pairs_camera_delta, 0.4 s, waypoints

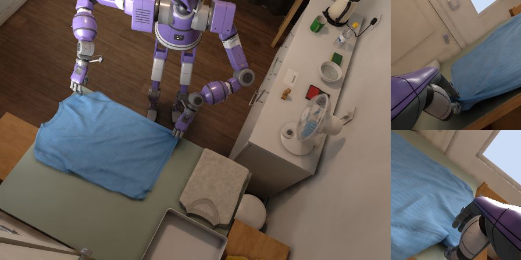R -601 -231 1692, -18 43 88, -35 81 -47, 40, tips 15 19 124, 21 75 126, 4 74 125, -12 75 122. L -105 22 1726, -30 64 71, 35 -62 71, 0, tips 15 -47 121, 22 -58 126, 4 -55 125, -12 -50 121. Base. Camera 2426, 16 -39 -91

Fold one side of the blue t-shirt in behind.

R: position x=+8 y=-4 z=+0 rotation rx=+0.6 ry=-1.5 rz=-3.0 grip=+1 thumb thumb_x=-1 thumb_y=+0 thumb_z=+0 index index_x=+0 index_y=+0 index_z=+0 middle middle_x=+0 middle_y=+0 middle_z=+0 ring ring_x=+0 ring_y=+0 ring_z=+0 | L: position x=+0 y=+0 z=+0 thumb thumb_x=+4 thumb_y=-24 thumb_z=-13 index index_x=-2 index_y=+23 index_z=-10 middle middle_x=+1 middle_y=+10 middle_z=-5 ring ring_x=+0 ring_y=+0 ring_z=+0 | base forward=+0 left=+0 turn_left=+0.0
